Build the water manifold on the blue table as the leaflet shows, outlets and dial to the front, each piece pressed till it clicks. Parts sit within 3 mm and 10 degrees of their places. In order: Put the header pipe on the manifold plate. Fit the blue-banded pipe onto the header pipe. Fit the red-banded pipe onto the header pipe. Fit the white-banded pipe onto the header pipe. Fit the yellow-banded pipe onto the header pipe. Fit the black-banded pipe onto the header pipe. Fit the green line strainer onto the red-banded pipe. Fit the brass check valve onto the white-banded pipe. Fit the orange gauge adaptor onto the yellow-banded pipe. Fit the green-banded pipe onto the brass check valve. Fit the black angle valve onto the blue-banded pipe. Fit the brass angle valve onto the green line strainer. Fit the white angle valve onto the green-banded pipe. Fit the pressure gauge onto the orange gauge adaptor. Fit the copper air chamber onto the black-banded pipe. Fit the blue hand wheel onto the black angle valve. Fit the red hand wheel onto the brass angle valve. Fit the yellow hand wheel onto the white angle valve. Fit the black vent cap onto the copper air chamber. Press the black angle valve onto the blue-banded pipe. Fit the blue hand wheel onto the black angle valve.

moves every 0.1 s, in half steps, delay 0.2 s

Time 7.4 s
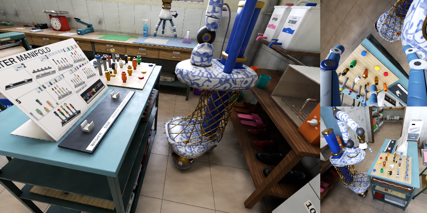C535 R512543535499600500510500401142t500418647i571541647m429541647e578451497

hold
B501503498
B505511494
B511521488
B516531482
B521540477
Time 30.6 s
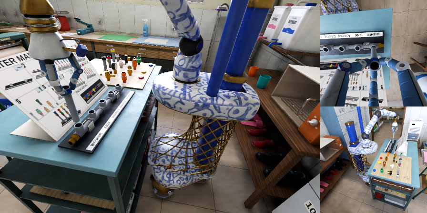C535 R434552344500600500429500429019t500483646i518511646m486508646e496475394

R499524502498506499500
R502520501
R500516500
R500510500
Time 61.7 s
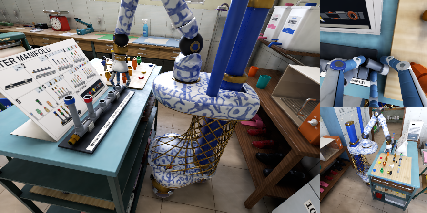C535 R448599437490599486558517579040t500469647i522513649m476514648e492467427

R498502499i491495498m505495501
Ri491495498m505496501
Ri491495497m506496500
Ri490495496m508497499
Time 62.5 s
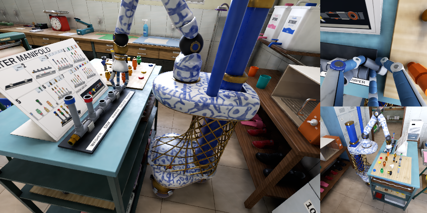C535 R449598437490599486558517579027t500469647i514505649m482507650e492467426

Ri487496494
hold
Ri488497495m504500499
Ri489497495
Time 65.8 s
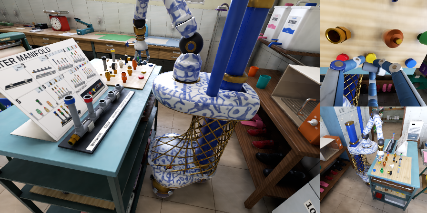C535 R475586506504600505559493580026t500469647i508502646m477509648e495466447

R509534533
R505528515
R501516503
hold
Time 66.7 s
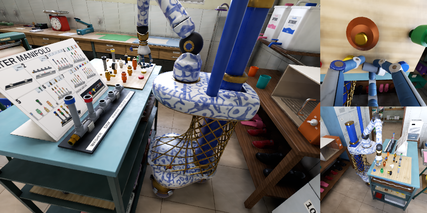C535 R479595517506600508559490580026t500469647i508502646m477509648e489473458

R493502514497524503500
R494502511497520503500
R498500506497514501500
R499498504
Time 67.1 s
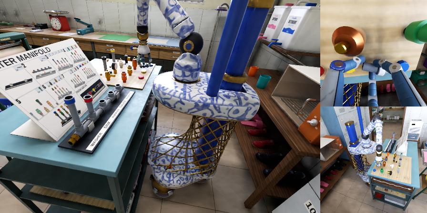C535 R478595519505600505570493571026t500469647i508502646m477509648e488475460

hold
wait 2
R501502498
R500504500
R500504500
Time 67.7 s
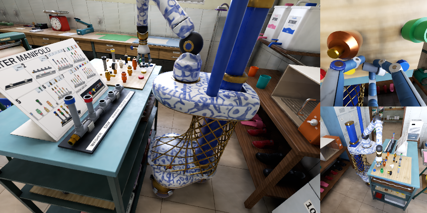C535 R477595520505600504573494568026t500469647i508502646m477509648e487476460

R500504500
hold
R500504500
hold
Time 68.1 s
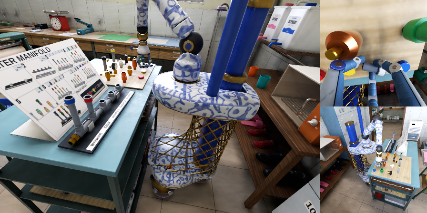C535 R477596520505600504573494568026t500469647i508502646m477509648e487476461

R500504500
hold
R500504500
hold
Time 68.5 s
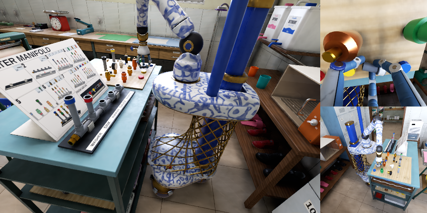C535 R477597520504600504573494568026t500469647i508502646m477509648e487477461

R502502501
R502504501
R500504500
R500502500
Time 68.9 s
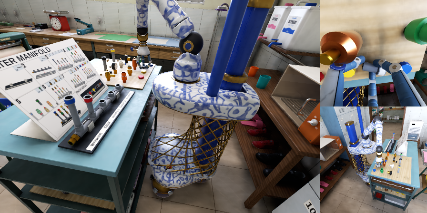C535 R477598520505600504573494568026t500469647i508502646m477509648e487477461

R500502500
hold
hold
hold
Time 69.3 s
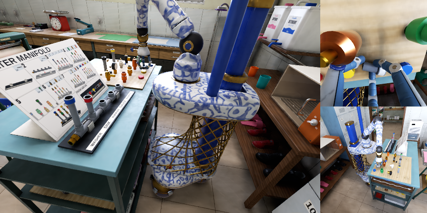C535 R478598520505600504573494568026t500469647i508502646m477509648e486478462

Ri497500499m503499499
Ri499500500m501500500
Rt500499500i501501500m499500500
R500496500t500498500i501501500m499501500
R498476499t500497500i502502500m498501500
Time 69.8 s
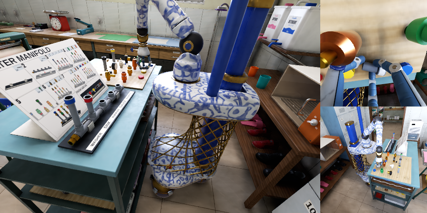C535 R477598520505600504573494568027t500469647i508502646m477509648e486478462

R499452497t500496500i502502500m498502500
R499438497t500494500i510507500m494505499
R497438497t500497500i514509500m496505498
R498462499t500500499i515510501m499504499
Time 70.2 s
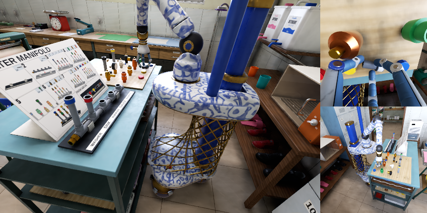C535 R477593520504600504573494568032t500465647i510504646m475510649e488475459

Rt500503499i510507500m501502499
Rt500504500i505504500
R500500500t500504501
R502500501497500501500t500501500i504502500m498502500
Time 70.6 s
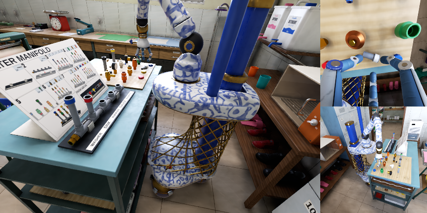C535 R477585519504600504573494568048t500464646i525514647m472515647e491471456

R507502509493498506500i503502500
R515504516486496514500t500499500
R517504517471494526500
R513504516460490534500
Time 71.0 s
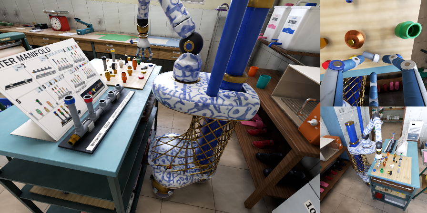C535 R478585520503600502573497568050t500466646i529516647m471516647e492471458

R512504515455490541500
R512504515454490543500
R512504513454490543500
R510504512454490543500
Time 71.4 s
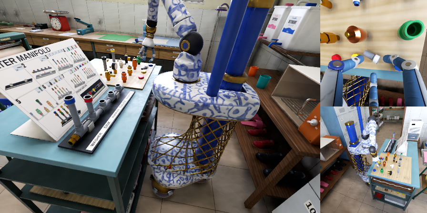C535 R480586523481595476565531569052t500466647i530517647m471517647e500475476

R513506516458492538500
R517508517465492532500
R518508520480496518500
R520508520
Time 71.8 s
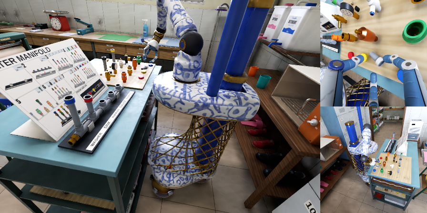C535 R482586525459573446546568557052t500466647i530517647m471517647e510489496

R513504511497500501500
hold
R500502500500500500500
hold
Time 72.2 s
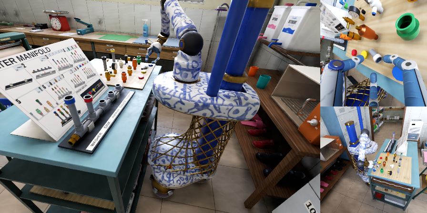C535 R486587529454564438538577552052t500466647i530517647m471517647e514497503

hold
hold
R491514488
R485530477
R481534472e479506494
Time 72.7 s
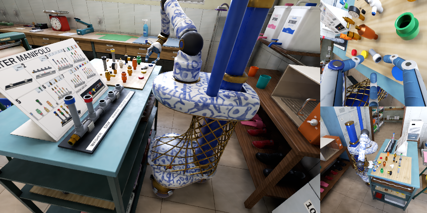C535 R486588529454564438538577551052t500466647i530517647m471517647e514497503

R482528474
R488514485
hold
hold
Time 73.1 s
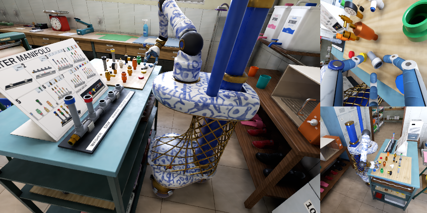C535 R482594523454564438538577551052t500466647i530517647m471517647e510499502

R500500500
R499502497
R498504495
R498504495
R497504497
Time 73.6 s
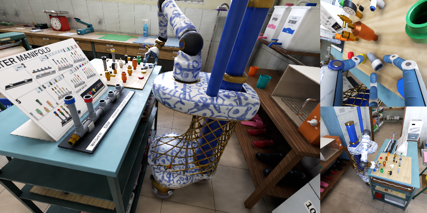C535 R482595522454564438538577551052t500466647i530517647m471517647e510499502

R497504497
R497504497
R499502497
hold
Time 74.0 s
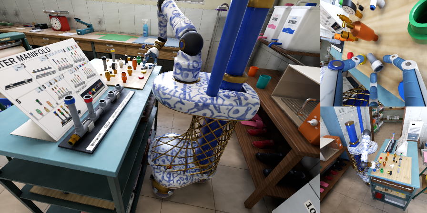C535 R481596522454564438538577551052t500466647i530517647m471517647e509499502

hold
Ri492496500m508496500
Ri494497502m506497502
Ri494497502m506497502
Ri494497501m506497501
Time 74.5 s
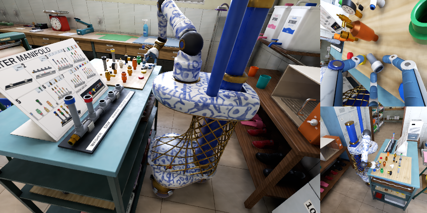C535 R481596521454564438538577551047t500466647i526515647m474515647e509499502

Ri494496501m506496501
Ri494496500m507496500
Ri493496500m508495499
Ri492496499m509495498
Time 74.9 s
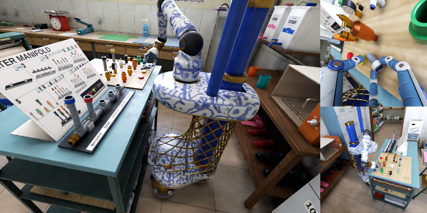C535 R481596521454564438538577551038t500466647i520512649m480512649e509499502

Ri491497499m510496498
Ri489497498
hold
Rm509499497
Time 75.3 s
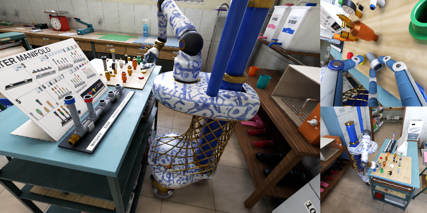C535 R481596521454564438538577551034t500466647i520509651m482508650e509499502

Ri489497496m513496495
Ri485495494m515496494
hold
Ri485497495m514498495
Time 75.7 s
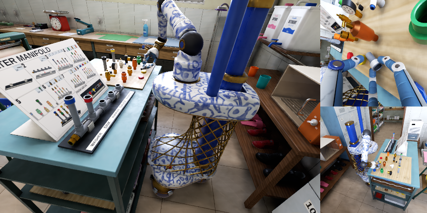C535 R481596521454564438538577551033t500466647i519508651m482507650e509499502

hold
hold
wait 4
R500492500511488506500
R500484500522476515500
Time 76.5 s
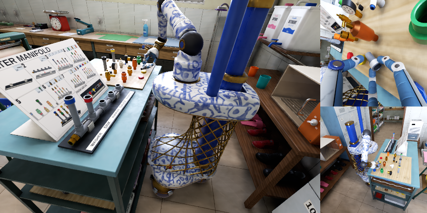C535 R481596521454564438538577552033t500466647i519507651m482506650e509499502

R499484497529464519500
R499488497537456522500
R499490497538454524500
R501490498538454524500
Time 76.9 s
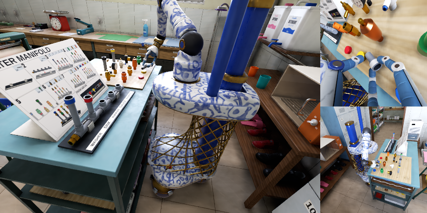C535 R481594521459570441517569570033t500466647i519507651m482506650e509495500

R502490501539456523500
R501490498539454523500
R501490496538454524500
R501492498538454524500
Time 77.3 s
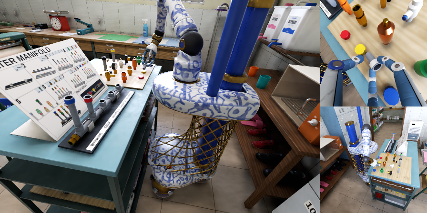C535 R481592521465579451479545587033t500466647i519507651m482506650e511487495

R503492499538454524500
R503492497538454524500
R504492495538454524500
R503492497539454523500
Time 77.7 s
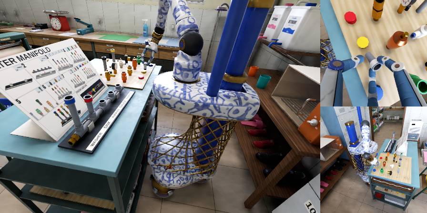C535 R481591521465586462444513582033t500466647i519507651m482506650e514480490

R503492497539454523500
R505494498538456524500
R506494496538454524500
R506492496540454525500
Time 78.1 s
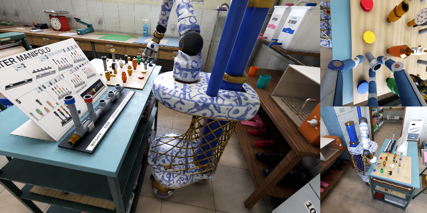C535 R482589521460588475420480557033t500466647i519507651m482506650e520473486

R506492496540454525500
R508496496538454524500
R507500498538454524500
R505502498536458524500
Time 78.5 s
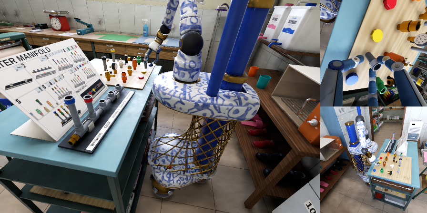C535 R483588520451586485413453517033t500466647i519507651m482506650e529469483

R503502499522474515500
R502500501507490505500
R500500500
hold
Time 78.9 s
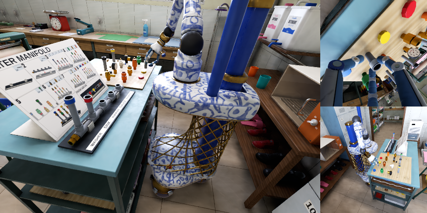C535 R484588520443581490420442485033t500466647i519507651m482506650e538470485

hold
hold
R497498501498500495500
R497496501495500492500
R498496499496500494500
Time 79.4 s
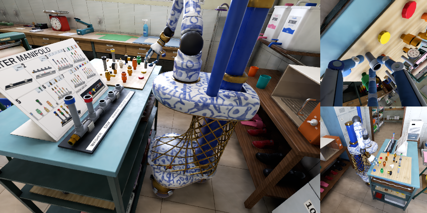C535 R484588520443582489420442485033t500466647i519507651m482506650e538470485

hold
R500500500
hold
hold
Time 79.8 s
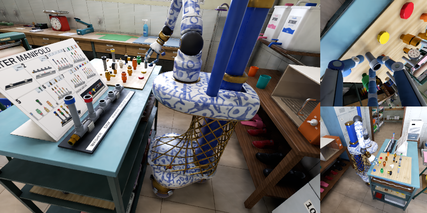C535 R484588520446583487418445487033t500466647i519507651m482506650e535469484

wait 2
R500502500
R500504500
hold
R500502500
R500504500
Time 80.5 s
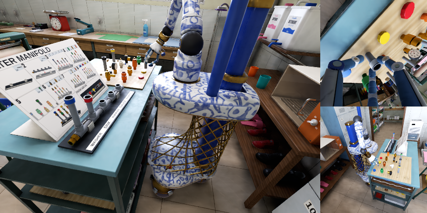C535 R483588520446583487418445487033t500466647i519507651m482506650e535470485

R500504500
R500504500
hold
R498502499
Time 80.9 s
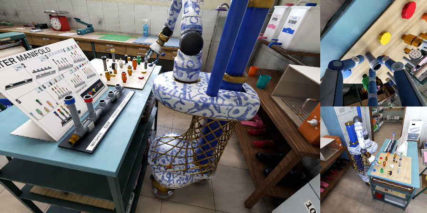C535 R483589520446583487418445487033t500466647i519507651m482506650e535470485

R498504499
R500504500
R500504500
R500504500
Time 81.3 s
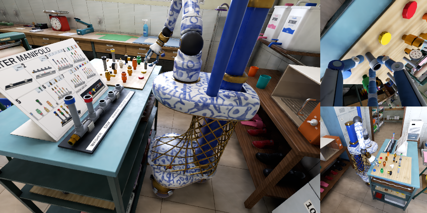C535 R483590520446583487418445487033t500466647i519507651m482506650e535471486

R500500500
hold
hold
hold
hold
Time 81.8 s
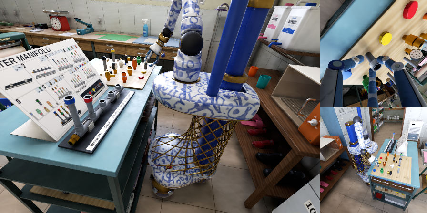C535 R483590520446583487418445487033t500466647i519507651m482507650e535471486

hold
Ri488497496m511498496
Ri495499499m504499499
Ri501500500m499500500
R502496501t500498500i501501500m499501500
R512478502t500497500i501501499m499501499
R523460506t500497500i502501499m499502499
R530448507t500495500i504503499m496503499
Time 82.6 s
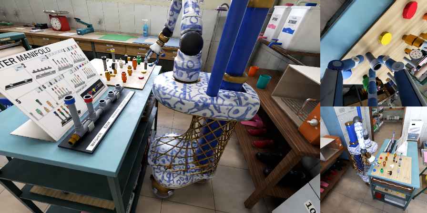C535 R484589520446583487418445487036t500465647i521508651m480507650e535471486

R530448507t500491500i509507497m491508498
R519468505t500493500i510509497m489509498
Rt500497500i507507498m493507498
R499498502t500502500i503504499
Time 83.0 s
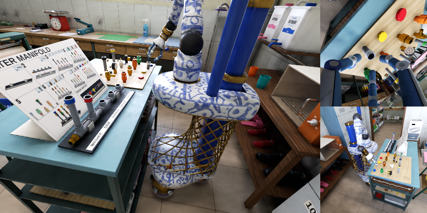C535 R490579521446583488418445487050t500457647i526512649m474512648e537465479

Rt500504500m500501499
Rt500505500
Rt500505500
Rt500504500
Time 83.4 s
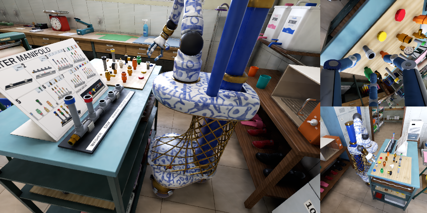C535 R490579522446583487418445487058t500458647i530517647m470517647e538465478

Rt500504500
R496500499505490493500i501501499m499501500
R491502497512472479500
R487504495520462469500m499501500
